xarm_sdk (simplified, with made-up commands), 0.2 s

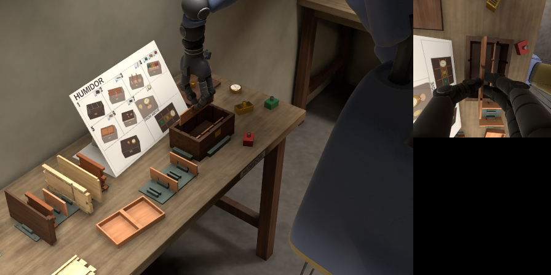R 744 -91 155, -6 0 -100, -99 -13 6, 0, tips 0 -11 176, 15 10 177, -15 10 177. Base. Camera -328 948 1175, 55 -56 -62, -71 -70 0
arm.set_servo_cartesian([744.0, -91.0, 154.5, 176.5, 0.4, -82.4])
arm.set_gripper_position(0)
arm.move_thumb(0.0, -10.6, 175.6)
arm.move_index(15.2, 9.8, 177.4)
arm.move_middle(-15.2, 9.9, 177.3)
base.move(0.0, 0.0, 0.0)

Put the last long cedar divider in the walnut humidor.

arm.set_servo_cartesian([745.0, -93.6, 144.2, 175.7, -0.1, -82.9])
arm.move_thumb(0.0, 23.2, 154.7)
arm.move_index(15.2, -18.0, 162.8)
arm.move_middle(-15.2, -16.5, 162.9)
